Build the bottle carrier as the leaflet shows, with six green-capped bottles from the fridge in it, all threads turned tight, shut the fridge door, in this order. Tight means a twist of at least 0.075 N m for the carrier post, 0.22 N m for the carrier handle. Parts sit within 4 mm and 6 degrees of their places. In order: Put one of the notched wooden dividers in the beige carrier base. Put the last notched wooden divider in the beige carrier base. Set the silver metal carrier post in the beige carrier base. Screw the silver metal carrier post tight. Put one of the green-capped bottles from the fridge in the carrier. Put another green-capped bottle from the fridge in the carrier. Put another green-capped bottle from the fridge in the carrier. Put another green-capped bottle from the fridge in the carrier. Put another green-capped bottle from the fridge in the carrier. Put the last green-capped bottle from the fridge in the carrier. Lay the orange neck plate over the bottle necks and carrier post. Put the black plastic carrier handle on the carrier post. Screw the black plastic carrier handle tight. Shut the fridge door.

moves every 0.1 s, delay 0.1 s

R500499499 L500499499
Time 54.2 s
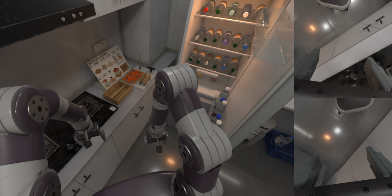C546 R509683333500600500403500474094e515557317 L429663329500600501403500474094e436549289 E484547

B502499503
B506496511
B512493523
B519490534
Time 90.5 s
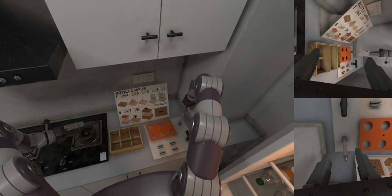C546 R568686394500600501409500459045e553584341 L402669353566543561558418494094e390586293 E484547

R492523512
R495526507
R498528503
R500528500
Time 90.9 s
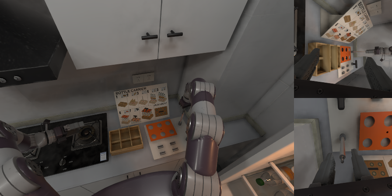C547 R565696398500600499409499460036e552594345 L402669353566543561558418494094e391586293 E484547

R500525499
R500520499
R500512498
hold
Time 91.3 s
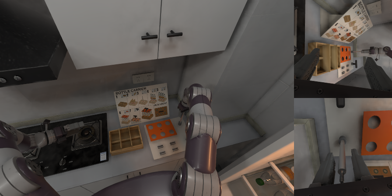C547 R565707398500600499409499460036e552603347 L402669353566543561558418494094e390586293 E484547

R500499499
R500498499501500500464
hold
R500499499500500500500
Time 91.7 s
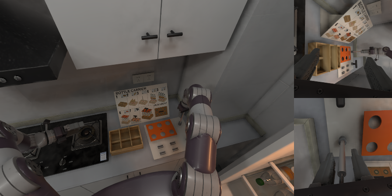C547 R565707398500600500408500460036e552604347 L402669353566543561558418494094e391586293 E484547

hold
hold
hold
hold
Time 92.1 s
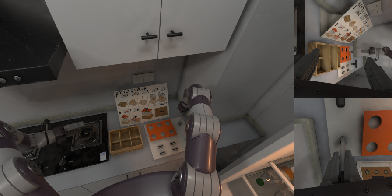C547 R565707399500600500409500460012e552604347 L402669353566543561558418494094e390586293 E484547

hold
R500486499
R499474498
R493467496500497500500
R485468493500492500500
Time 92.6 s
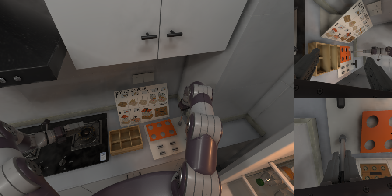C547 R564700398500600500409500459012e552599346 L402669353566543561558418494094e390586293 E484547

R470477488499484501500
R457488484499478500500
R450493482499475500500
R449493481500474501500
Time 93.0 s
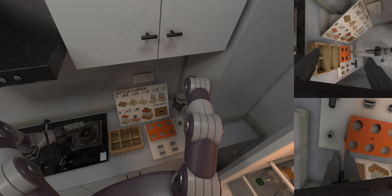C546 R550692394501600500422500437012e545588343 L402669353566543561558418494094e390586293 E484547

R449493481500473501500
R449493481499473500500
R449493481499474500500
R450493481500474501500
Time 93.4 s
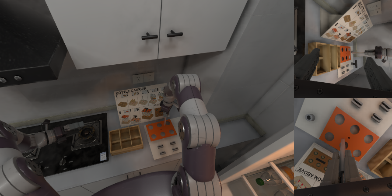C546 R528689386501600500452500412012e532580340 L402669353566543561558418494094e391586293 E484547

R450493481500473501500
R450493481499473501500
R449493482499474501500
R449493482500474501500
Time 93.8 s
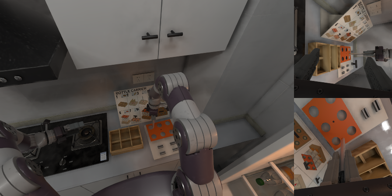C546 R506687379500600500490500401012e519576335 L402669353566543561558418494094e391586293 E484547

R450493482500474501500
R450493481500473500500
R449493482500473500500
R450493482500474501500
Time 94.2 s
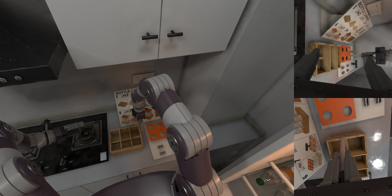C546 R484684371501600500529500404012e507574329 L402669353566543561558418494094e391586293 E484547

R451493482500475501500
R454495483500476501500
R465504487499481501500
R478513492499488501500
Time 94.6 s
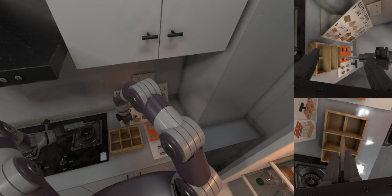C546 R464682364501600500561500421012e496575324 L402669353566543561558418494094e391586293 E484547

R489521496500494501500
R497526498
R501526499
R501521500
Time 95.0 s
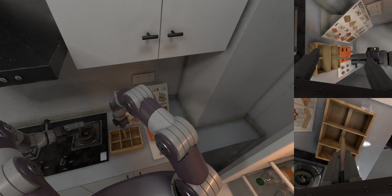C546 R459692363500600500567500426012e491583325 L402669353566543561558418494094e391586293 E484547

R501511499
R501503499
hold
hold
hold
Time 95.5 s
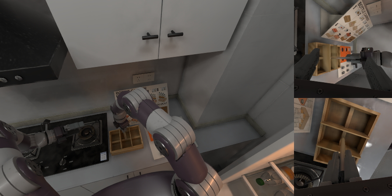C546 R459696363500600500567500426012e490587327 L402669353566543561558418494094e391586293 E484547

hold
hold
R502498500
hold
R502499499
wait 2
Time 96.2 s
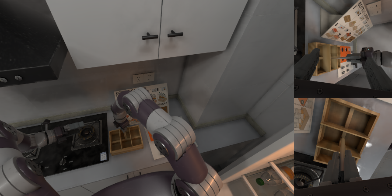C546 R460696363500600500567500426012e490587327 L402669353567543561558418494094e391586293 E484547

R501502499
R501506499
R501506500
R501505500
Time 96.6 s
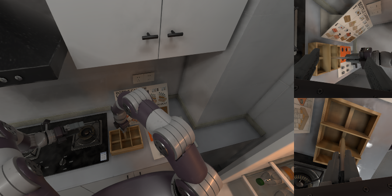C546 R460698363500600500567500426012e490588327 L402669353566543561558418494094e391586293 E484547

R501503499
R501503499500503500504
R502503499500522500500
R502503499501543500500
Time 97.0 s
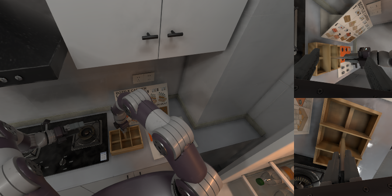C546 R459699363500600500562500422012e489589328 L402669353566543561558418494094e391586293 E484547

R502503499500553500500
R502503499500555500500
R502503499501556500500
R502503499501555501500
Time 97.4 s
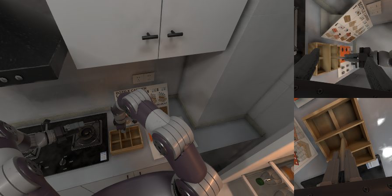C546 R459699364500600500490500401012e489589328 L402669353567543561558418494094e391586294 E484547

R502503499501555501500
R502503499501556500500
R502503499501556500500
R502503499501555501500
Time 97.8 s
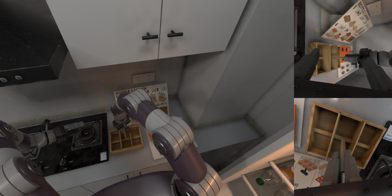C546 R459699364500600500420500440012e489589328 L402669353567543561558418494094e391586293 E484547

R502503499501555500500
R502503499501555500500
R502503498501555500500
R502503498501556500500
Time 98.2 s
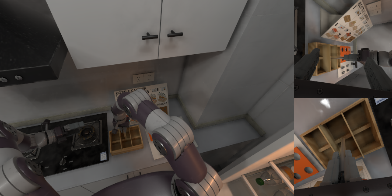C546 R459699364500600500402500517012e489589328 L402669353566543561558418494094e391586293 E484547

R502503499500556500500
R502503499500555500500
R502503498501555500500
R502503498501555500500
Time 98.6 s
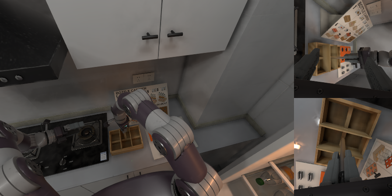C546 R459699364500600500446500584012e489590328 L402669353566543561558418494094e391586294 E484547

R502503499500556500500
R502503499500556500500
R502503498501555500500
R502503499501551500512
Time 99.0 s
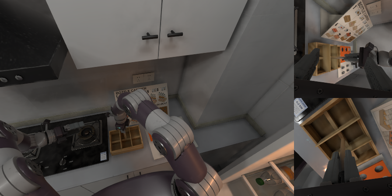C546 R459699364500600500525500597012e489590328 L402669353567543561558418494094e391586294 E484547

R502503499501533500500
R501501499501508501500
R501499499500479500500
R501498499500456500500
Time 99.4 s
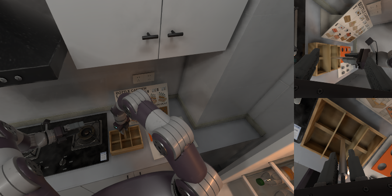C547 R460700363500600500555500584024e489590327 L402669353567543561558418494094e391586293 E484547

R501499499500446500500
R501499499500445500500
R501499499500445500500
R501499500500444500500
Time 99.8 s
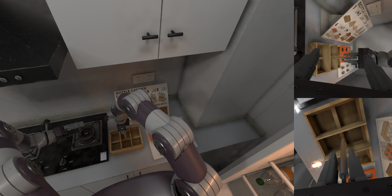C546 R459700363500600500479500598024e489590327 L402669353566543561558418494094e391586293 E484547

R502499499500444500500
R502499499500445500500
R502499499500445499500
R501499499500445499500
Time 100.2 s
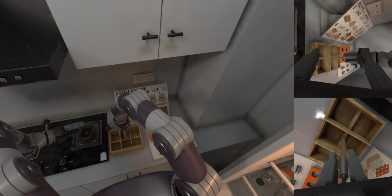C546 R460700363500600500414500550024e489590327 L402669353567543561558418494094e391586293 E484547

R501499499500445500500
R501499499499444500500
R502499500500444499500
R501500500500445500500
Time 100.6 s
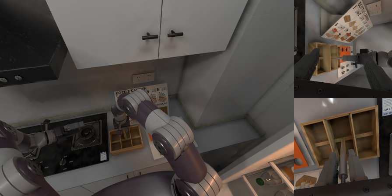C546 R460700363500600500405500469024e489590327 L402669353567543561558418494094e391586293 E484547

R501500499500445500500
R501499499500445500500
R501498499500445499500
R502499499500444499500
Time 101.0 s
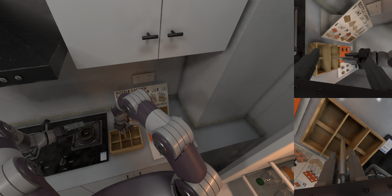C546 R460700363500600500458500409024e489590327 L402669353567543561558418494094e391586293 E484547

R501499499500444500500
R501499499500445500500
R501499500500445500500
R502499499500445500500
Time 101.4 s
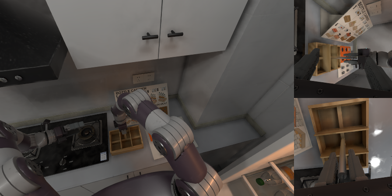C546 R460700363500600500539500408024e489590327 L402669353566543561558418494094e391586293 E484547

R502499499500445500500
R501499499500445500500
R501499500500444500500
R501499500500444500500
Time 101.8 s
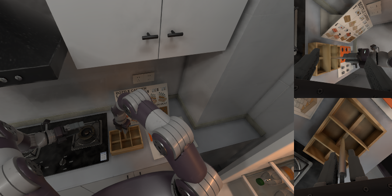C546 R460700363500600500594500467024e489590327 L402669353567543561558418494094e391586293 E484547

R501499499500445500500
R501499499500449500500
R501499499500468500500
R501499499500488500500
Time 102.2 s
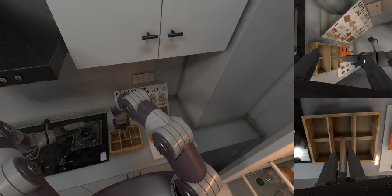C546 R460700363500600500591500542024e489590327 L402669353567543561558418494094e391586293 E484547

hold
R501499500501500500485
hold
R502499499
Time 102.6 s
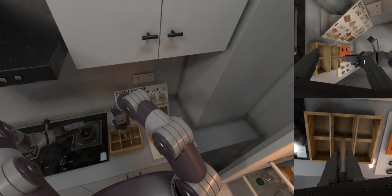C546 R459700363500600500589499546012e489590327 L402669353567543561558418494094e391586293 E484547

R502499499500501500495
hold
R502499499500500500500
R502499499500500500504
hold
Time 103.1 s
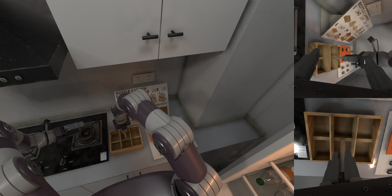C546 R460700363500600500589500546012e489589327 L402669353567543561557418494094e391586293 E484547

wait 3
R502499499500523500500
R502499499500546500500
R501499499500554500500
R501499499500555500500
